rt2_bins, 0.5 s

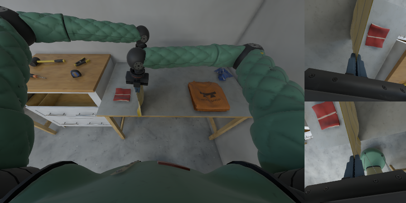R 551 88 1113, 9 12 -99, -1 -99 -12, 2. L 792 87 1110, 5 12 -99, 1 99 12, 2. Base. Head 0 53. Camera 141 2 1551, 60 0 -80, 0 -100 0

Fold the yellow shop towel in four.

0 127 90 101 139 127 128 255 128 90 102 138 128 128 255 128 128 128 128 128
